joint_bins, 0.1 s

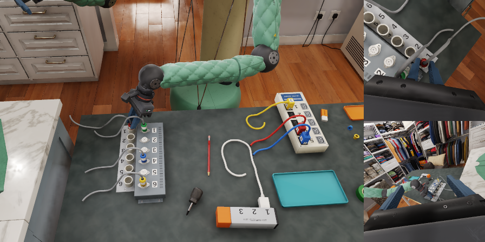R joints 38 18 -11 92 97 -75 137, 878 -109 421, 16 98 -11, 98 -17 -13, 110. L joints 29 27 -32 91 -148 74 9, 880 212 50, 45 -16 -88, -34 -94 0, 23. Torso joints 742. Camera 1288 761 855, -51 -39 -77, -61 79 1

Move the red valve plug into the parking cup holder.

128 128 128 128 128 128 128 255 128 128 128 128 128 128 128 79 128
